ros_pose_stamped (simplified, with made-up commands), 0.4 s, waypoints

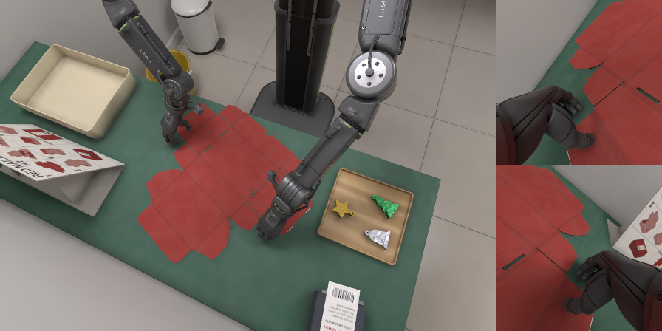R 499 -215 16, -13 5 -99, 92 -36 -14, 43, tips 13 11 105, 18 67 105, 3 67 105, -10 68 102, -23 70 92. L 654 172 16, -12 4 -99, -92 36 13, 44, tips 13 -11 105, 18 -68 105, 3 -68 105, -10 -68 102, -23 -70 92. Base. Camera 778 244 869, -29 -22 -93, -40 91 -9
right_pose: {position: {x: 0.4993, y: -0.2151, z: 0.0160}, orientation: {x: -0.825, y: -0.562, z: 0.038, w: 0.057}}
right_gripper: {position: 0.0434}
right_thumb: {thumb_x: 0.0126, thumb_y: 0.0112, thumb_z: 0.1045}
right_index: {index_x: 0.0176, index_y: 0.0674, index_z: 0.1054}
right_middle: {middle_x: 0.0034, middle_y: 0.0672, middle_z: 0.1051}
right_ring: {ring_x: -0.0104, ring_y: 0.0682, ring_z: 0.1023}
right_little: {little_x: -0.0232, little_y: 0.0696, little_z: 0.0917}
left_pose: {position: {x: 0.6536, y: 0.1720, z: 0.0158}, orientation: {x: 0.562, y: -0.825, z: -0.053, w: 0.038}}
left_gripper: {position: 0.0440}
left_thumb: {thumb_x: 0.0127, thumb_y: -0.0111, thumb_z: 0.1045}
left_index: {index_x: 0.0176, index_y: -0.0677, index_z: 0.1054}
left_middle: {middle_x: 0.0034, middle_y: -0.0678, middle_z: 0.1051}
left_ring: {ring_x: -0.0104, ring_y: -0.0683, ring_z: 0.1022}
left_little: {little_x: -0.0230, little_y: -0.0702, little_z: 0.0919}
base: {forward: 0.0000, left: 0.0000, turn_left: 0.000}

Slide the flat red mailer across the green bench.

right_pose: {position: {x: 0.4994, y: -0.2082, z: 0.0164}, orientation: {x: -0.824, y: -0.562, z: 0.040, w: 0.058}}
right_gripper: {position: 0.0436}
right_thumb: {thumb_x: 0.0127, thumb_y: 0.0109, thumb_z: 0.1045}
right_index: {index_x: 0.0176, index_y: 0.0679, index_z: 0.1055}
right_middle: {middle_x: 0.0034, middle_y: 0.0673, middle_z: 0.1052}
right_ring: {ring_x: -0.0104, ring_y: 0.0680, ring_z: 0.1022}
right_little: {little_x: -0.0231, little_y: 0.0694, little_z: 0.0917}
left_pose: {position: {x: 0.6488, y: 0.1671, z: 0.0162}, orientation: {x: 0.562, y: -0.824, z: -0.058, w: 0.040}}
left_gripper: {position: 0.0442}
left_thumb: {thumb_x: 0.0128, thumb_y: -0.0110, thumb_z: 0.1045}
left_index: {index_x: 0.0176, index_y: -0.0680, index_z: 0.1055}
left_middle: {middle_x: 0.0034, middle_y: -0.0672, middle_z: 0.1051}
left_ring: {ring_x: -0.0104, ring_y: -0.0681, ring_z: 0.1022}
left_little: {little_x: -0.0228, little_y: -0.0699, little_z: 0.0917}
base: {forward: 0.0000, left: -0.0001, turn_left: 0.000}
